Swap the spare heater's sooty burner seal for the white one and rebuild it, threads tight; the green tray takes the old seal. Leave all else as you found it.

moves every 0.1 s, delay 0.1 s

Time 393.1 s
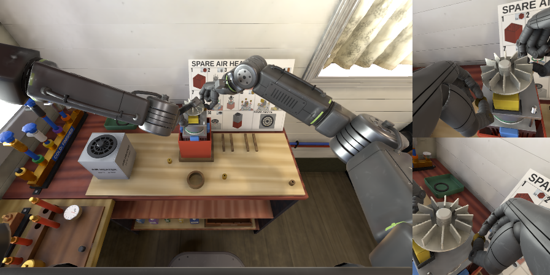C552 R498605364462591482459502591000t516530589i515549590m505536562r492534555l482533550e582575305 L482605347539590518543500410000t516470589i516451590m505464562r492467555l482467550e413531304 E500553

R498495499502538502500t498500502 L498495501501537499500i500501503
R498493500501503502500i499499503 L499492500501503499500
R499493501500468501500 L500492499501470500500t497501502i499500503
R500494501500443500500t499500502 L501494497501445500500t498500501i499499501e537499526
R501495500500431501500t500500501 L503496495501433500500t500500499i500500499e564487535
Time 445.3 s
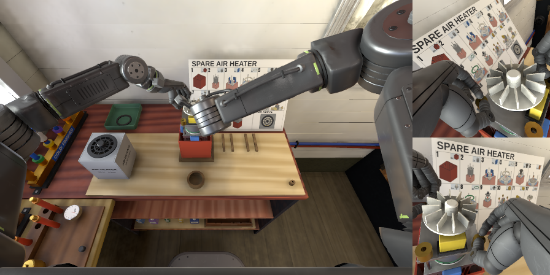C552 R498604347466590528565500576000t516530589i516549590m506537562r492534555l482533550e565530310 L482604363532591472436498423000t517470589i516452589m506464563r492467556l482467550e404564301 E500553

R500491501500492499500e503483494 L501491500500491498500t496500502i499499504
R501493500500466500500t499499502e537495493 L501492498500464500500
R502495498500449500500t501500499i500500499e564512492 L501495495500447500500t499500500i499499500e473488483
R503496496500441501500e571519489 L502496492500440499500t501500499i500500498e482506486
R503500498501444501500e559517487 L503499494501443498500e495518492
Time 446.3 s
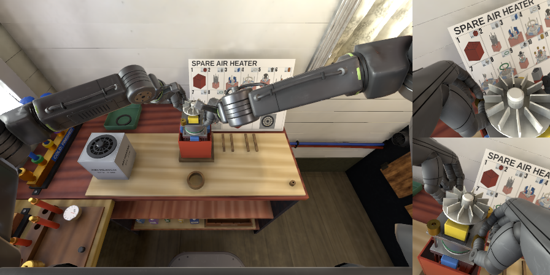C553 R498604347457590507514500599000t515531589i515549591m506537562r492534555l482533550e581532305 L482604363543590495488500401000t515470589i515451590m506464563r492467556l482467550e400567296 E500553

R499508498500562500500e431497516 L500508504499563500500i500500502
R499503499500554500500t499499502e433488509 L501503504500555498500t499501502
R499495499500536500500t498499502 L502495502500537497500i500500503
R500491500500507500500 L502491501500507498500t497500503i499499504
R501492501500477500500t498499502i499501502e521487493 L501492499500475500500
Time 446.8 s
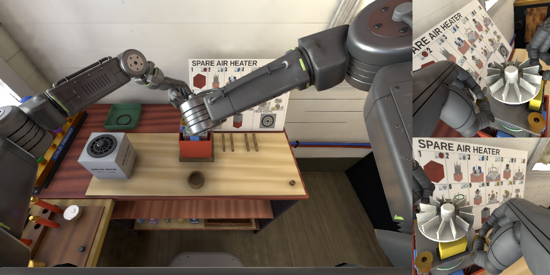C553 R499604347470590531573500569000t515530590i515549591m506537562r492534555l482533550e561529310 L482604363530590468427499431000t516470590i516452591m506464563r492467556l482467550e408567301 E500553

R502493499500454500500t500500501e550497490 L501493496500452501500t497500501
R502495497501443500500t500501500i500500499e562504487 L502495492500441500500t499500500i500500499e477499483
R502497497501440500500t501501499i500499499e559507485 L503496493501439498500t500500499e490516488
R503505499501453501500 L503503497502452497500t501500499
R502513500 L501511502t501500499
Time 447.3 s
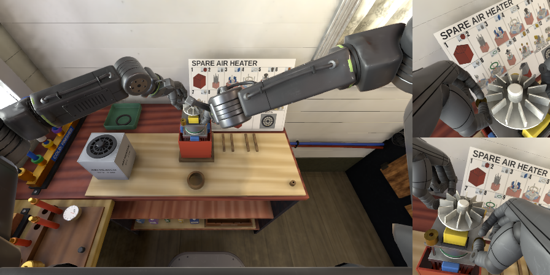C553 R498602346458590508519500598000t514530591i515549592m506537562r492534555l482533550e575528306 L482602362542590491483498401000t514470591i515451592m506464563r492467556l482467550e400565296 E500553

R501514500500504501500 L500514502501503499500
R500510498500532500500e476515513 L499511501500533500500
R499508498500552500500e454508517 L499510502499553501500
R499508498500562500500e438505518 L500509504499562500500t500501501
R499505499500559500500t498499502i500501502e430494512 L501505504500560498500
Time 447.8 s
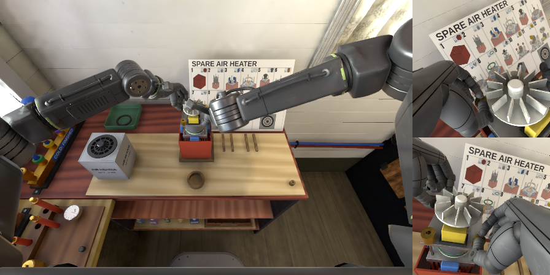C552 R498604347460590517539500592000t516530589i515549590m506537562r492534555l482533550e576532308 L482604363539590483463499407000t516469589i516451590m506464563r492467556l482467550e401568297 E500553

R499498499500542499500e445482503 L502497502500543497500t498501502
R500492500500517499500 L502492501500518497500i499500503
R501491501500484500500t498499502i499501502 L501491500500483499500i499499503
R501492500500458500500t499499502 L500493498500456501500t497500501
R502495497500442501500t500501500e563504488 L501495494500441501500t499500500i500499500e473496482
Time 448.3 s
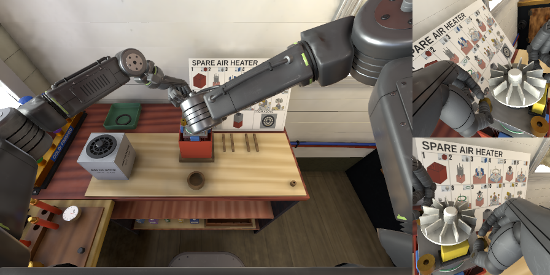C553 R499603346467590528565500576001t514530591i515549592m506537562r492534555l482533550e560526307 L482603362533590471436499423000t514470591i515451593m506464563r492467556l482467550e408568299 E500553

R503497497501437500500t501501499i500500499e563506485 L503496492501436499500t500500499i500500499e486505488
R503504498501449501500 L503501496502448498500
R502512500 L502510500
R501514500500500501500 L500513502501500498500
R500510499500529500500e479514512 L500511501500530499500t501500500
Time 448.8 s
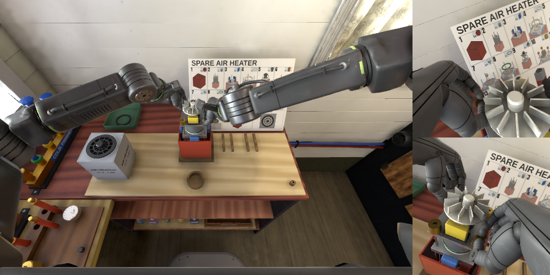C553 R498604346457590502504500600000t515530590i515549591m506537562r492534555l482533550e579528304 L482604363543590499498500400000t514470590i515451592m506464563r492467556l482467550e400569296 E500553

R499508498500551500500i500500501e457510517 L499509502499551500500
R499508498500561500500e440507518 L500509503499562500500
R498506499500560500500t498499502e433499513 L501506503500561499500t500501502
R499498499500544499500i499500502e448493506 L502498502501545498500t499501502
R499492500500520499500i499500503 L501492501501521497500t498500502i500500503
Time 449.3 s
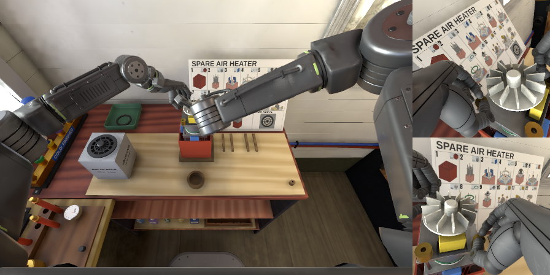C552 R498604347466590528565501576000t516530589i516549590m506537562r492534555l482533550e565530310 L482604363532590471436498423000t517470589i516452590m506464563r492467556l482467550e405569300 E500553

R500491500500487500500e510487494 L501491500500487499500t497500502i499499503
R501493500500461500500t499499502e543494491 L500492498500458500500
R503494497500444500500t500501500i500500499e566509489 L501494494500442500500t499500500e473496482
R503496497501437500500e568514486 L503496492501435499500t500500499i500500499e485505487
R503497498501447501500t501501499e553510486 L503496495501446497500
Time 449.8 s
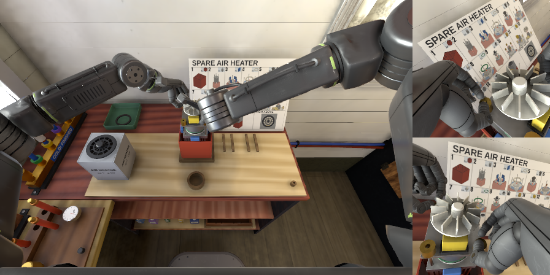C553 R498602346461591516539501592000t514530591i515549593m506537562r492534555l482533550e570527307 L482603362538591483463498407000t514470591i515451593m506464563r492467556l482467550e402566297 E500553

R503499501501466501500 L502497500502465497500
hold
R500499500 Lt502500500
L501499499500498500500
Lt502499500
